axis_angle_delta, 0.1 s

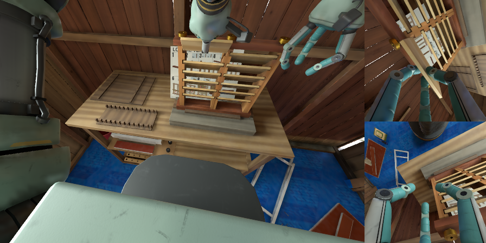R 485 -261 385, 0 -1 -100, 82 58 -1, 49, tips 0 -32 147, 28 16 147, -28 16 147. L 524 7 417, 72 0 -70, -70 -1 -72, 12, tips 0 10 148, 13 -9 147, -13 -9 147. Base. Camera 100 11 561, 60 10 -80, 16 -99 0

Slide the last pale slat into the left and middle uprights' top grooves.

right position: 0.0 0.0 0.0; gripper: 4.9; thumb: 0.0 -0.1 0.0; index: 0.0 -0.1 0.0; middle: -0.1 -0.1 0.0
left position: 1.0 -0.1 -1.0; rotation: 0.06 -0.08 1.00 0.4; gripper: 0.0; thumb: 0.0 -1.1 -0.6; index: -0.3 0.7 -0.3; middle: 0.4 0.8 -0.3
base: 0.0 0.0 0.0
